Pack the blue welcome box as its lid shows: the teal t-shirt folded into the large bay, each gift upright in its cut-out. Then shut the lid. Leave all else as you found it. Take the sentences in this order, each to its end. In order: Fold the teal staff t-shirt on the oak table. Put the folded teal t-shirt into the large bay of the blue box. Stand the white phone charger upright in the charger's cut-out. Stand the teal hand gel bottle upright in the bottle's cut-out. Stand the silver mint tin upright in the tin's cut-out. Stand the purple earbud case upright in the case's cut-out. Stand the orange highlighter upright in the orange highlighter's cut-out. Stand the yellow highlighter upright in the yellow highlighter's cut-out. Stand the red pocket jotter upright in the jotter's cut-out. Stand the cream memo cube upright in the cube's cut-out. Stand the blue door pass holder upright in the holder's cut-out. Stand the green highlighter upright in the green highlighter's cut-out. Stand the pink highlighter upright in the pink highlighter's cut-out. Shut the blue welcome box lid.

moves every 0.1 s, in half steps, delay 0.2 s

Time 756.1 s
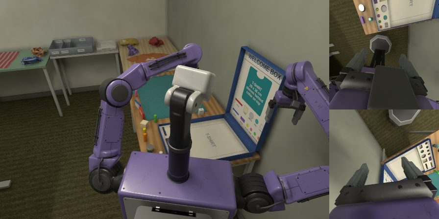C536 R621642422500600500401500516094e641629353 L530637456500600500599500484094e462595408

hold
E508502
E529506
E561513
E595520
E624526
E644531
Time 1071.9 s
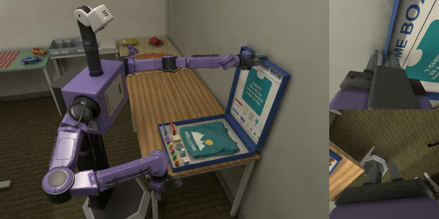C536 R496714388500600500467500406030e419650358 L641621532597504522496600499035e513636555

hold
L500500500500500500496
hold
L500500500500500500496
hold
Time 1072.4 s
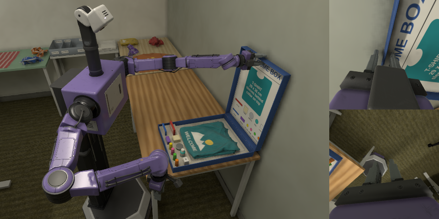C536 R496714388500600500467500406030e419650358 L641621533597504522496600499031e513636555

L500500500500500500496
hold
L500500500500500500496
hold
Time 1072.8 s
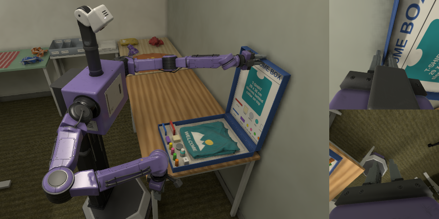C536 R496714388500600500467500406030e419650358 L641621532597504522496600499023e513636555

L500498500500500500496
hold
L500498500500500500496
hold
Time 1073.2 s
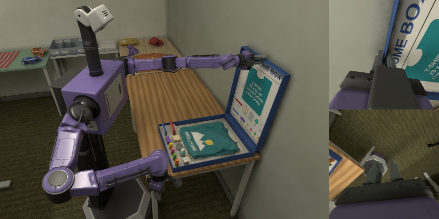C536 R496714388500600500467500406030e419650358 L641621532597504522496600499015e513636555

L498500500500500500497
hold
L500498502500500500497
hold
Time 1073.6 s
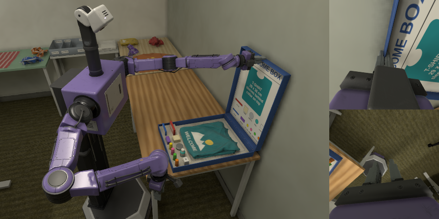C536 R497714388500600500467500406030e419650358 L641621532597504522496600499006e513636555

L500498500500500500500
hold
hold
L500498500500500502506
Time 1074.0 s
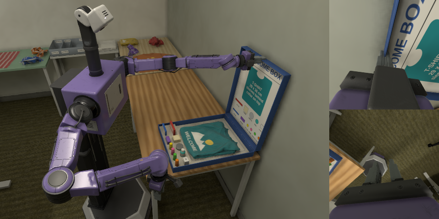C536 R496714388500600500467500406030e419650358 L641621532597503522497600499004e513636555

hold
hold
hold
hold
L491498498502500498500
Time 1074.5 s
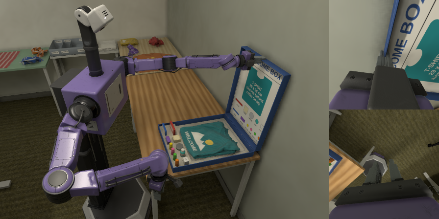C536 R497714388500600500467500406030e419650358 L641621532597504522497600499004e513636555

L481496496
L470496493503500493500
L461496492502500491500
L455496490502500491500
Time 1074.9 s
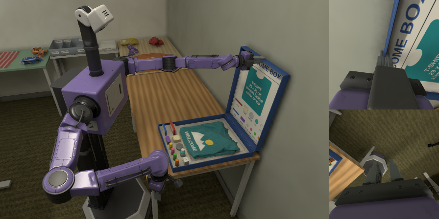C536 R497715388500600500467500406030e419650358 L639621532597502523498600499004e513637559

L450498489504500489500
L448498487504502489500
L444500486504502489500e486522546
L441500485503502487500e485520544
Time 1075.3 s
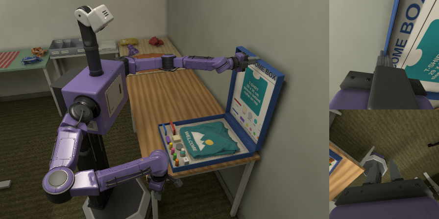C536 R497714388500600500467500406030e419650358 L630621530597495523505600501004e511640567

L439502485503502487500e485518542
L439504485503502487500
L439504485503502487500
L439506485503502487500
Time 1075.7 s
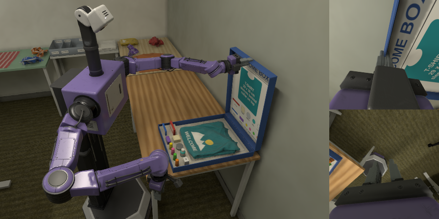C536 R497714388500600500467500406030e419650358 L620621528596487523513599503004e509643574

L441506485503502487500
L444508486504502489500
L447508485504502489500
L452508486504502491500
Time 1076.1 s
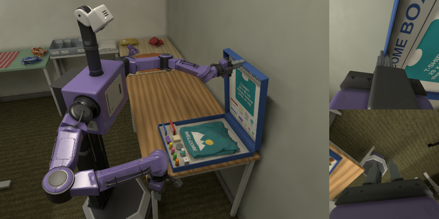C536 R497715388500600500467500406030e419650358 L609623525595478523521598505004e507644579

L459508489502502491500
L465506490503502493500
L472504492503502495500
L482502494502502498500
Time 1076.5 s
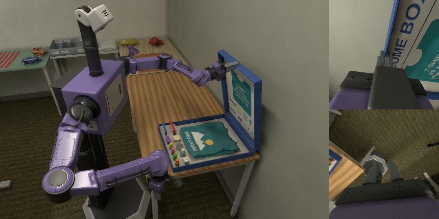C536 R497714388500600500467500406030e419650358 L602624524593472523527596506004e506646582

hold
hold
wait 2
L498498498500502500520
hold
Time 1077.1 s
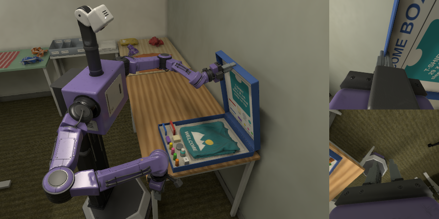C536 R497714388500600500467500406030e419650358 L600625523593471522528596507004e505646583

hold
hold
hold
hold
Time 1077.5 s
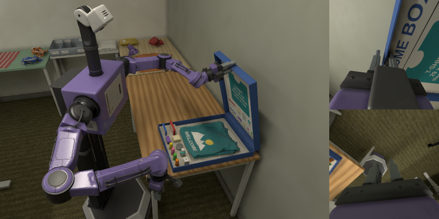C536 R496714388500600500467500406030e419650358 L599625523593471522529596506024e505646583

hold
hold
L491500498500500502503
L483502496501500504505
L472504494499500506500
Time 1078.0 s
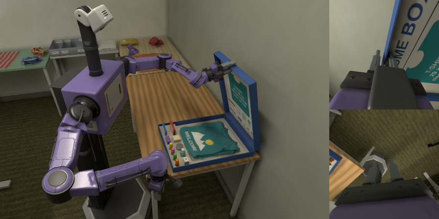C536 R496714388500600500467500406030e419650358 L599625523593471522528596506025e505646583

L468504493499500506503
L463506492497500507500
L461506490497500507504
L459510489498500509500
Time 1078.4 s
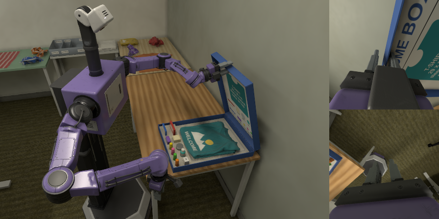C536 R496714388500600500467500406030e419650358 L594626522594475522525597506032e504645585

L457512489498500509504
L453516490498500511500
L450518489498500511505e495506507
L448522489496500511500
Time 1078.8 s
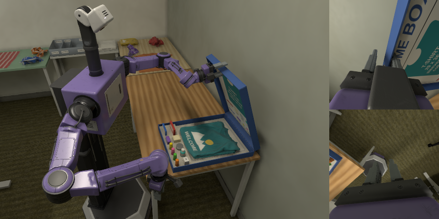C536 R496714388500600500467500406030e419650358 L586628520596480522519598505040e503645586

L448526487496500511504
L446530488497498513500
L445534486497500513506
L444534486497500513500
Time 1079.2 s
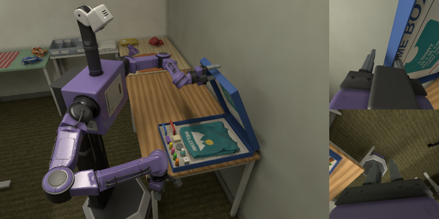C536 R496714388500600500467500406030e419650358 L576632518597488522512599503049e503646587

L444538486497500513500
L442540487497500513500
L439544485497500513500
L437548484
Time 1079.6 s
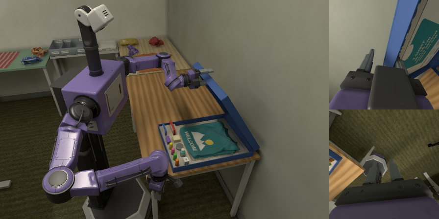C536 R497715388500600500467500406030e419650358 L568638516597495522505600501056e503646587

L437548484499500506500
L439552483
L441554485498498502500
L442558487498498502500
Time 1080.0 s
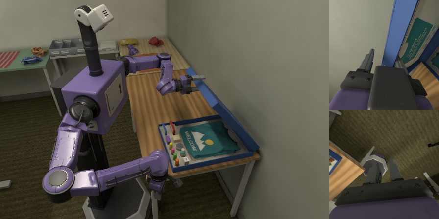C536 R497714388500600500467500406030e419650358 L556649513598501522499600500055e504646585

L442562487e511520475
L444566486499500504500e496576480
L445568486e476626485
L446568488e456648487
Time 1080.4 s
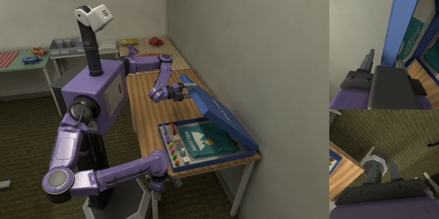C536 R496715388500600500467500406030e419650358 L545659510598502522498600500055e506651581

L446568490500498502500e444640488
L446570490e438622488
L448572489498500502500e434606488
L450572489e432592491
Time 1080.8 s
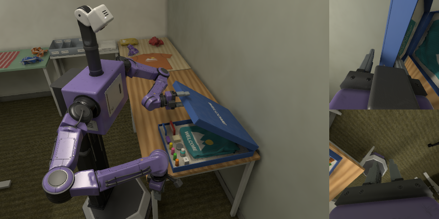C536 R497714388500600500467500406030e419650358 L536672508597505522495600499055e497675578

L453572490e431580493
L455572492e431568493
L457574491e429560496
L461572490500500502500e431552495
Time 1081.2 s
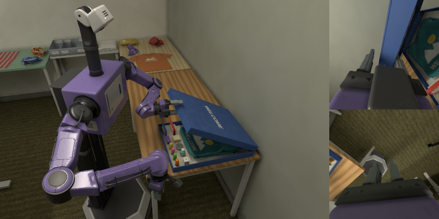C536 R497715388500600500467500406030e419651358 L528685506597505522495600499055e485690577

L463570492e441540495
L465568492e458526495
L468570493
L472568492
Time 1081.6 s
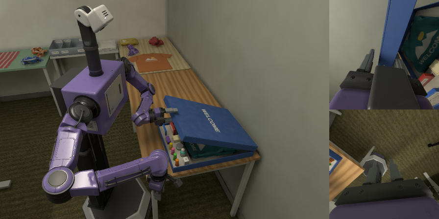C536 R497714388500600500467500406030e419650358 L521698505597506522494600499055e474698576

L474568494498500502500
L476566495
L479564497
L481562496500500502500e480514492
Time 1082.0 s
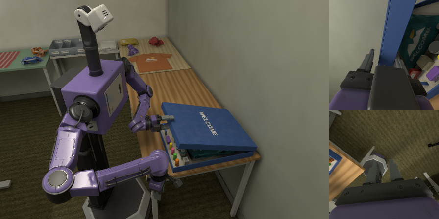C536 R496714388500600500467500406030e419650358 L516710504597507522494600498055e471700574

L483558496e472516492
L483556498e473514492
L485552497e486510491
L487548497
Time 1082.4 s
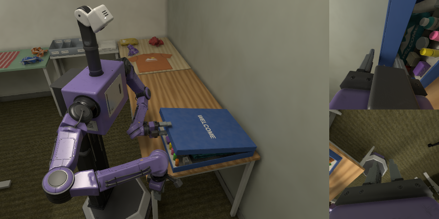C536 R496714388500600500467500406030e419650358 L513720503597507523493600498055e468702573

L489546496
L489542498500500502500
L491538498
L492532500
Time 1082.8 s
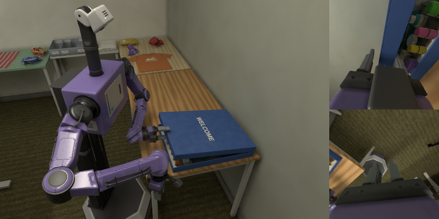C536 R497714388500600500467500406030e419650358 L511729502597507522493600499055e466704571

L494528499
L496518501
hold
hold
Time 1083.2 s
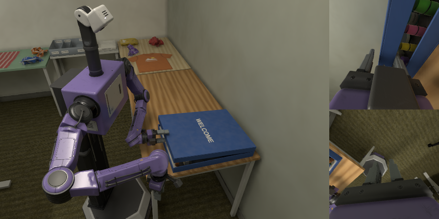C536 R497714388500600500467500406030e419650358 L510734502597508523492600499055e466704569

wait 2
L498504500
L498510498498500502500
L496516499
L493518497
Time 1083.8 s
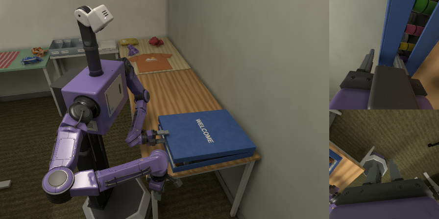C536 R496714388500600500467500406030e419650358 L509736502597508522492600498055e466704569

L491518498
L491518498
L494514499
L494512499
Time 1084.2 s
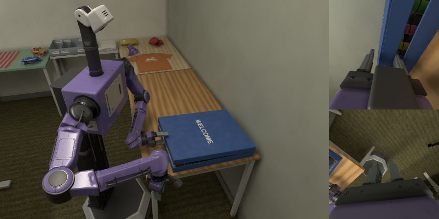C536 R497714388500600500467500406030e419650358 L508739502597509522491600498055e466705567

L494508499
L491506498
L491502498
L489500498
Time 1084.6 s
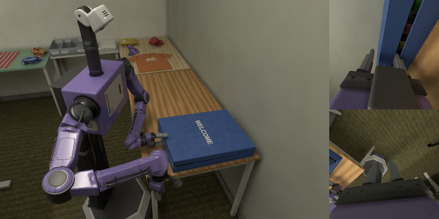C536 R497714388500600500467500406030e419650358 L508741502597509522491600498055e466705567

L487500497
L485500497
L483500498
L483500498
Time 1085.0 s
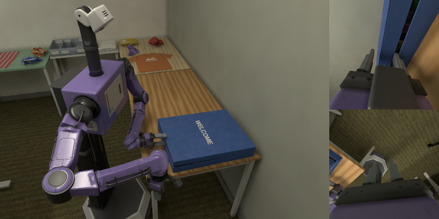C536 R497714388500600500467500406030e419650358 L505741501597509522491600498055e464706566

L478500495
L476500495
L474498494
L474494494
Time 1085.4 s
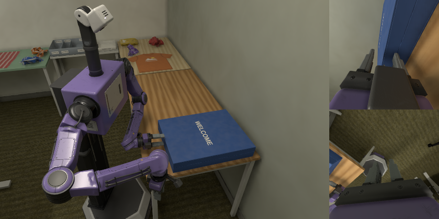C536 R496714388500600500467500406030e419650358 L502741500597509522491600498055e461707566

L476494495
L481494496
L489496498
hold
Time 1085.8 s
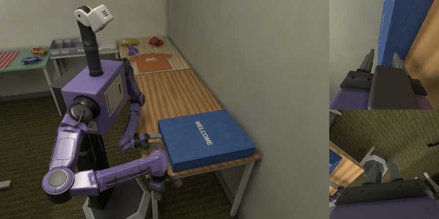C536 R496714388500600500467500406030e419650358 L497740499597509522491600498055e458708565

hold
L500500500
hold
R500500500500500500540 L500498500500500500505
R500500500500500500540 L499486496500504498500
R500500500500500500540 L498470490500506498511
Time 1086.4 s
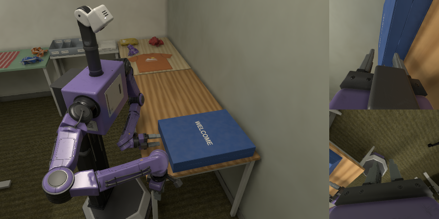C536 R496714388500600500467500406030e419650358 L497740499597509522491600498055e457708565

R500500500500500500526 L498450484502510498500
L498436480501512496510e500496516
L499424478501514496500e502494518
L498418474499516494506e507494515
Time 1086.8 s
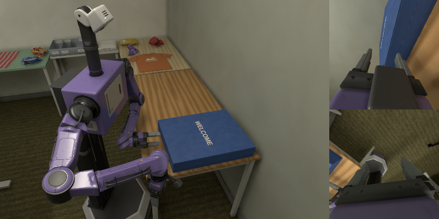C536 R497715388500600500467500406094e419650358 L497734497598508518492600498078e458708567

L499414467499520494500e519492510
L499412461499522494504
L500414457501524494500
L502416454501526494504
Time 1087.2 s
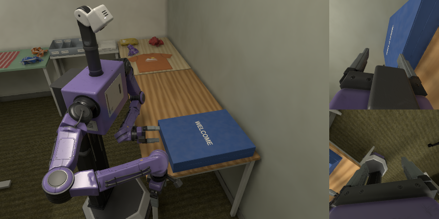C536 R496715388500600500467500406094e419650358 L496719492600505508495600499088e460706569

L500424455501524494500
L501430459501522494500
L500442465501518496500
L500454473501516496500
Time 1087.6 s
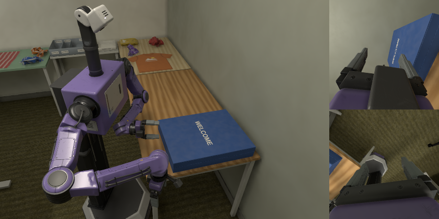C536 R497715388500600500467500406094e419650358 L496705484600502493498600500092e467704568

L500474484
L501488494
hold
hold
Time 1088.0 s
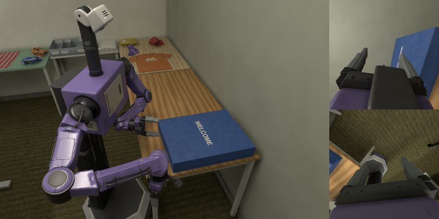C536 R497715388500600500467500406094e419650358 L496697480599500484500600500092e471703567

hold
hold
hold
R500500502
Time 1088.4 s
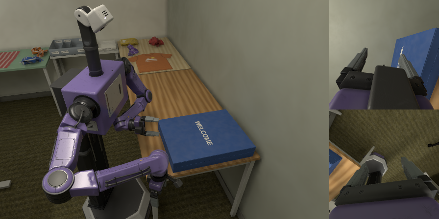C536 R496715388500600500467500406094e419650358 L497697480599500484500600500092e471703567

hold
hold
hold
hold
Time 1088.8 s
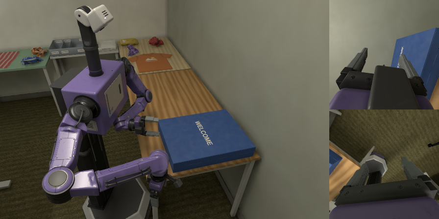C536 R497715388500600500467500406094e419651358 L497697480599500484500600500092e471703567

done
